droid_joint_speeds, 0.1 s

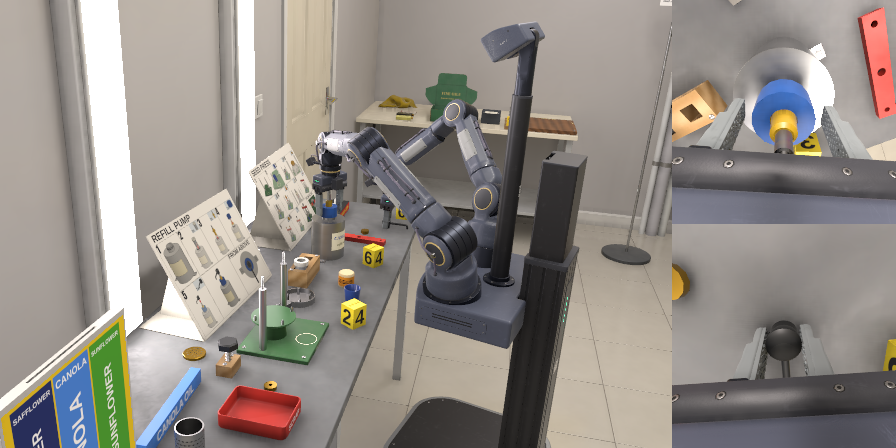R joints 25 39 5 90 -29 44 -15, 500 -374 796, 6 2 -100, 23 -97 0, 31. L joints -21 57 18 58 -32 79 -156, 558 -37 940, 0 0 -100, -31 -95 0, 75. Torso joints 465. Base. Camera -444 1761 1667, 45 -82 -35, -87 -49 3

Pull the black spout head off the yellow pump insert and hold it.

[-0.08, -0.23, 0.04, -0.04, 0.07, 0.32, -0.03, 1.00, 0.00, 0.00, 0.00, 0.00, 0.00, 0.00, 0.00, 0.32, 0.000, 0.000, 0.000, 0.00]
